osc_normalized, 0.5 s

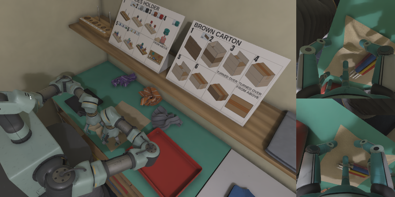R 383 -36 37, -1 0 -100, 1 100 0, 50, tips 0 -33 147, 28 16 147, -29 16 147. L 361 106 33, 1 0 -100, 51 86 1, 79, tips 0 47 146, 41 -24 147, -41 -24 146. Base. Camera 47 -579 1043, 53 46 -71, 70 -71 6

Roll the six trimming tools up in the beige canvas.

[0.000, 0.000, 0.000, 0.000, 0.000, 0.000, 0.29, 0.000, 0.000, 0.000, 0.000, 0.000, 0.000, 0.000, 0.000, 0.000, 0.002, 0.002, -0.021, 0.000, 0.000, 0.000, -0.13, 0.000, 0.000, 0.000, 0.000, 0.000, 0.000, 0.000, 0.000, 0.000, 0.000, 0.000, 0.000]
